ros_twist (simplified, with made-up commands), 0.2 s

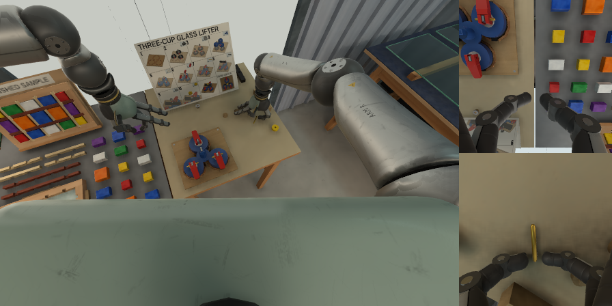R 651 -140 3, 0 0 -100, 38 93 0, 15, tips 0 -18 129, 23 103 129, 0 15 130, -23 101 131. L 446 312 222, 0 0 -100, -30 95 0, 10, tips 0 15 145, 23 -102 129, 0 -13 146, -23 -102 129. Base. Camera 117 1 720, 42 -1 -91, -1 -100 0

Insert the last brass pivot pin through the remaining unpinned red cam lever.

right_twist: {linear: {x: -0.002, y: -0.002, z: -0.009}, angular: {x: 0.00, y: 0.00, z: 0.09}}
right_gripper: {position: 0.015}
right_thumb: {thumb_x: 0.000, thumb_y: 0.000, thumb_z: 0.000}
right_index: {index_x: 0.000, index_y: -0.005, index_z: 0.000}
right_middle: {middle_x: 0.000, middle_y: 0.000, middle_z: 0.000}
right_ring: {ring_x: 0.000, ring_y: 0.000, ring_z: 0.000}
left_twist: {linear: {x: 0.000, y: 0.000, z: 0.000}, angular: {x: 0.00, y: 0.00, z: 0.00}}
left_gripper: {position: 0.010}
left_thumb: {thumb_x: 0.000, thumb_y: 0.000, thumb_z: 0.000}
left_index: {index_x: 0.000, index_y: 0.000, index_z: 0.000}
left_middle: {middle_x: 0.000, middle_y: 0.000, middle_z: 0.000}
left_ring: {ring_x: 0.000, ring_y: 0.000, ring_z: 0.000}
cmd_vel: {linear: {x: 0.000, y: 0.000}, angular: {z: 0.00}}
